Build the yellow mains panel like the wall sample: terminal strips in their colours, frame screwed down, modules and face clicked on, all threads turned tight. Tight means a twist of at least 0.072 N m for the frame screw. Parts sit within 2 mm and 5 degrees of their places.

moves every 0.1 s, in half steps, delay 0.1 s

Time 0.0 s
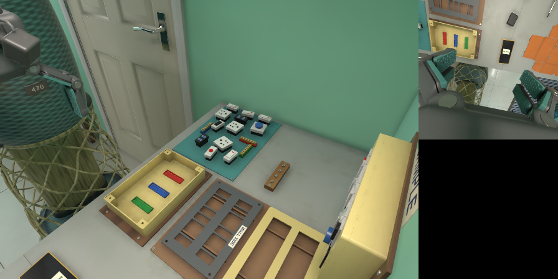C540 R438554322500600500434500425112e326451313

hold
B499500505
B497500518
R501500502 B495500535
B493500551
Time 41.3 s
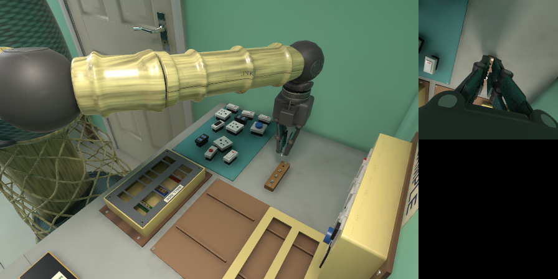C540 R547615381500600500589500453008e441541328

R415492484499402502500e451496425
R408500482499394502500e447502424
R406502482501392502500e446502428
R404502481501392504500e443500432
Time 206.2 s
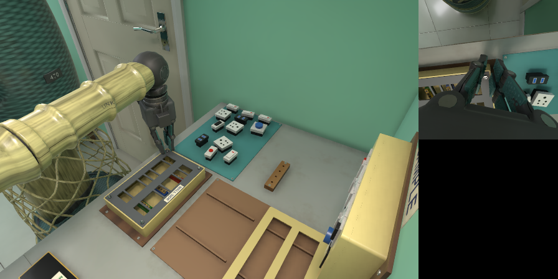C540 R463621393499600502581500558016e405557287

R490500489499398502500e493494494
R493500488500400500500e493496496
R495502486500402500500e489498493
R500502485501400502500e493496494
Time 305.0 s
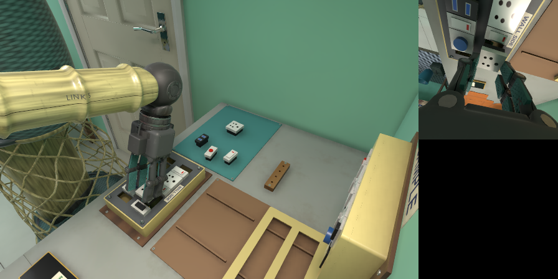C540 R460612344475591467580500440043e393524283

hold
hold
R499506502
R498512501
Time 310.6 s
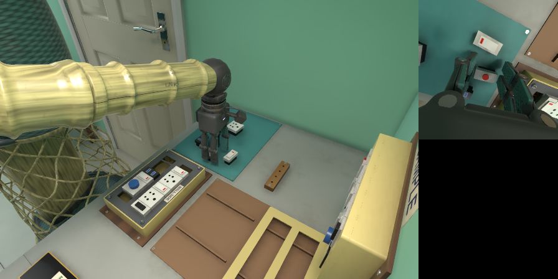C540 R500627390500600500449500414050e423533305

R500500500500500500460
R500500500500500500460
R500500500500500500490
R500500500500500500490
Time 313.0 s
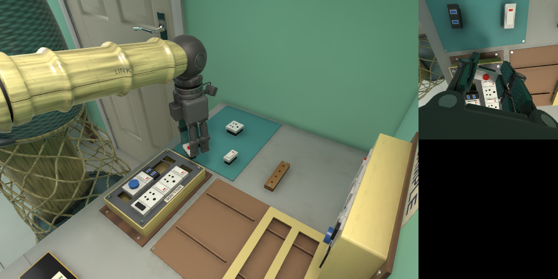C540 R486609378500600500556500417043e407528291

R476518481499444502500e478516480
R487526488499468502500e490518489
R495530495e499516496
R500522500498498499500
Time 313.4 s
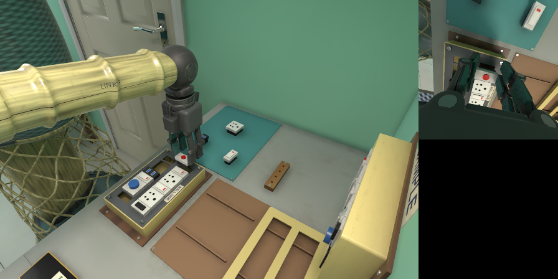C540 R482613374500600500580500440043e402531287

hold
R499500502500500500500
hold
hold
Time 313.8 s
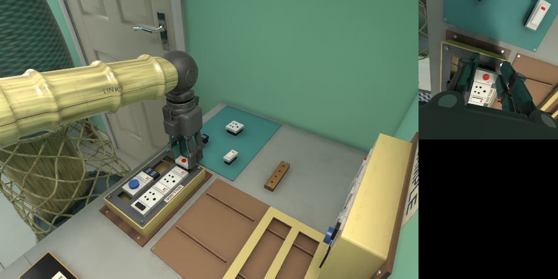C540 R482615374500600500580500441043e403532287

R501506502
R501512502
R500518500
R500522500
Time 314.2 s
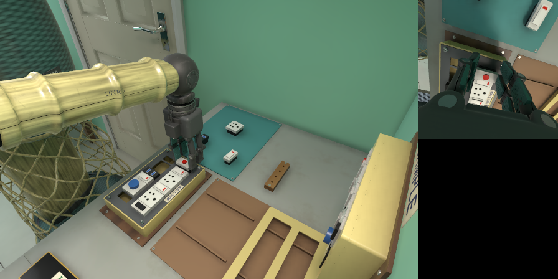C540 R482617374500600500580500440043e403532287

R499526502
R499526502e502518499
R500524500
R500528500
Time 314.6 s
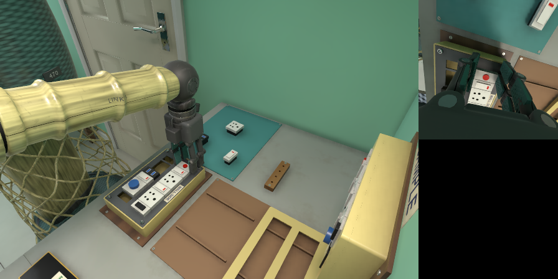C540 R482621374500600500580500441043e404534288

R500530500
hold
hold
R500522500
R500514500
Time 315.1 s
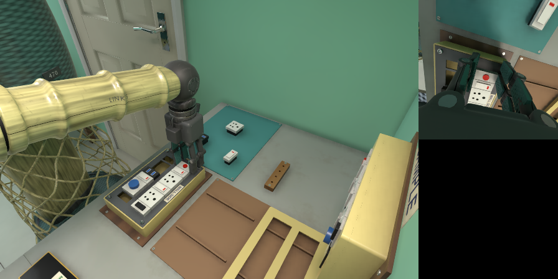C540 R482621374500600499580500440043e405534288

R499504502
R499498502
R499496502
hold
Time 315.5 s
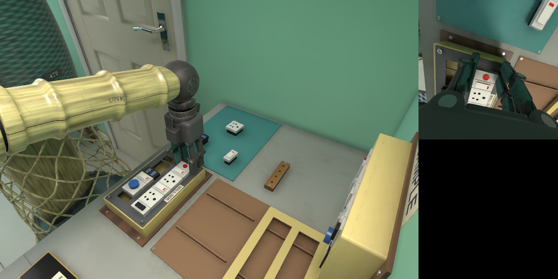C540 R482621374500600499580500441043e404534288

hold
R499496502502500501510
R499496502502500501507
hold
hold
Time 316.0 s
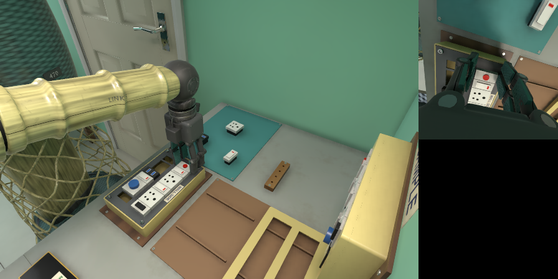C540 R482620374500600500580500441053e404533288

R500492500e497502497
R500478500e495496497
R509468513e508488508
R527470538500502500500e532486527
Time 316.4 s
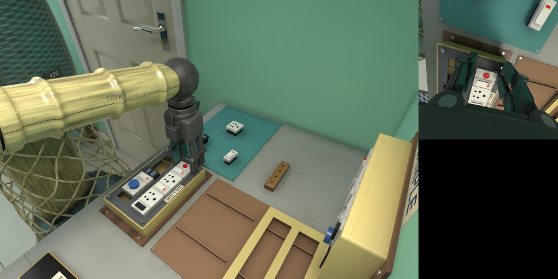C540 R482618374500600500580500440050e403533287

R546480563e558490548
R556492579498504499500e571494562
R560496586e575500569
R562500586500504500500e572500572
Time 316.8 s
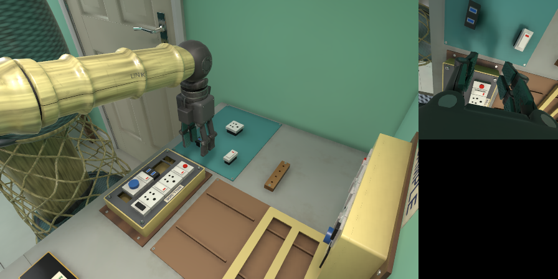C540 R491614386500600500579500439050e414531297

R562500586501506498500e569502576
R562502588501506498500e566504579
R562500586501504498500e562506580
R562500586501504498500e559508583
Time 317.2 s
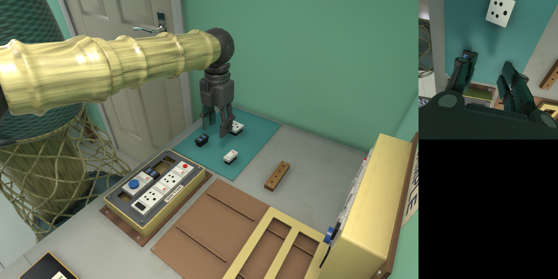C540 R504614405500600500577500436050e430531313

R558508579501504498500e554516580
R547522566e543522567
R532532543501502498500
R513536520
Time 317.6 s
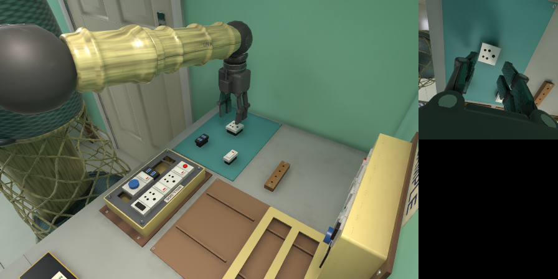C540 R517616421499600500575500434050e441534330

R503528503
hold
hold
hold
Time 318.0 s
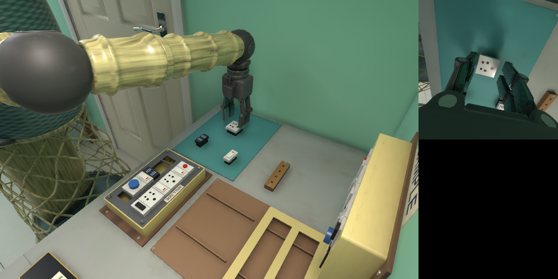C540 R518621424500600500575500434050e443537333

R499512502
R499524502e503516503
R499528502e505524503
R500524500
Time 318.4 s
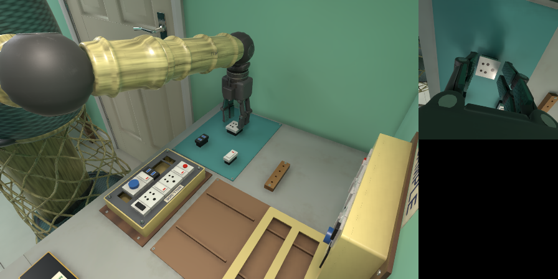C540 R518624424500600500575500434050e444538334

R500514500
hold
hold
R500498500500500500460
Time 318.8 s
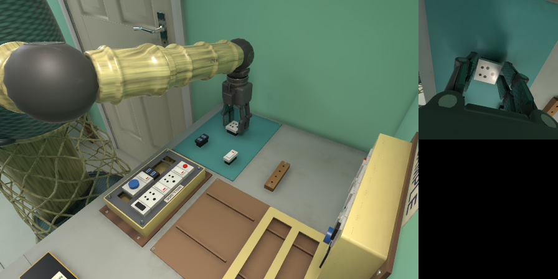C540 R518627424500600500575500434050e444541334

R500498500500500500460
R500500500500500500460
R500500500500500500490
R500500500500500500490
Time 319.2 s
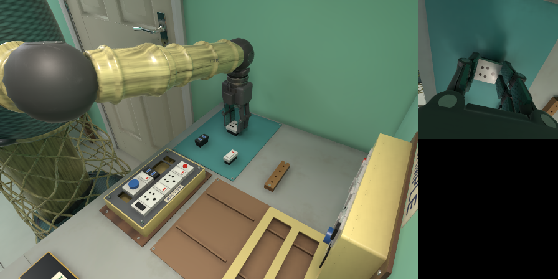C540 R519627424500600500575500434043e444541334

R500500500500500500490
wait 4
R499484502
R499466502
R498446499e495472497
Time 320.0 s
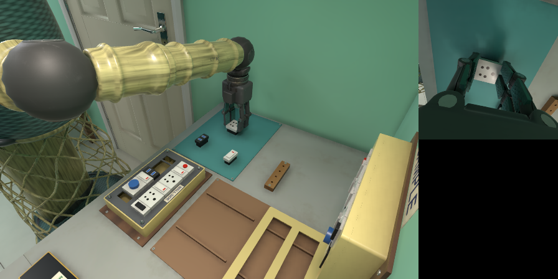C540 R519626424500600500575500434043e444540334

R493436496e492470492
R482436483e483466477
R467446469e473468460
R443468450499498502500e460478438
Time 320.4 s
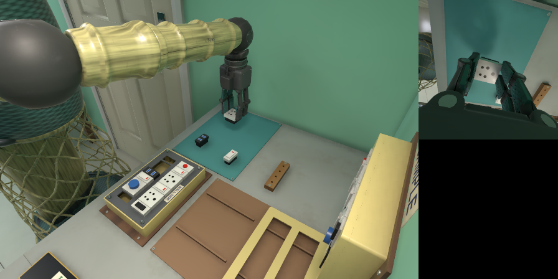C540 R516612422501600500575500434043e442533331

R426488435499496502500e450488423
R420498426499496502500e440490414
R418502425499496502500e437492417
R420502427499496502500e434492421
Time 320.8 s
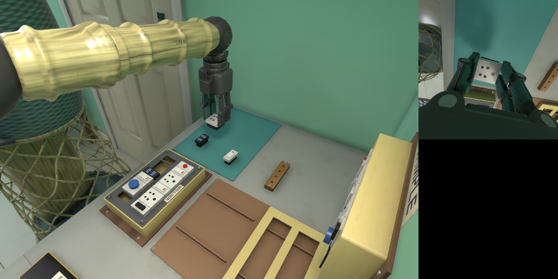C540 R502609410501600500576499435043e431529315

R420500427499496502500e431496424
R420500427499496502500e426500425
R418502427499496502500e422496428
R418502427499496502500e419498431
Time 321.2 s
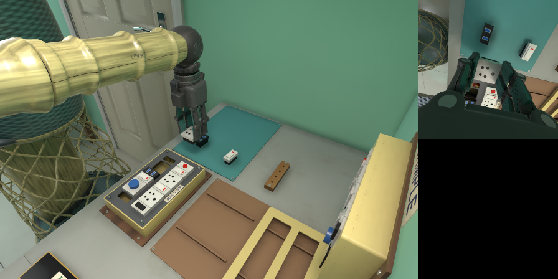C540 R483609392501600500578499438043e416528298

R420502427499496502500e414502432
R426508433e419508440
R436518442499498502500e428510450
R463528466e461516473
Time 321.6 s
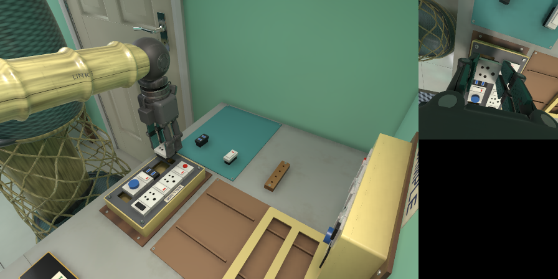C540 R468610379501600500580499440043e397529284

R487532488
R500522500
R501508502
hold
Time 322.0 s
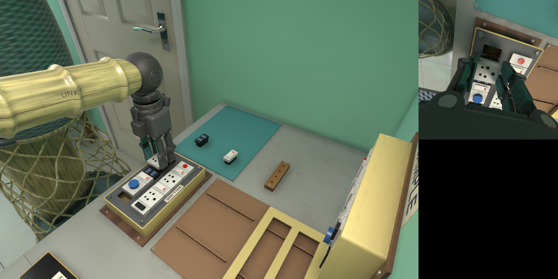C540 R463616374500600500580500440043e393531281

hold
R501506502
R501512502
R499518502
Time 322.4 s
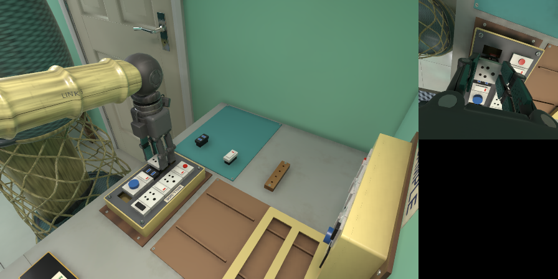C540 R463616375500600500580500440043e393532281

R500522500
R500526500
R500526500e501518496
R499524502
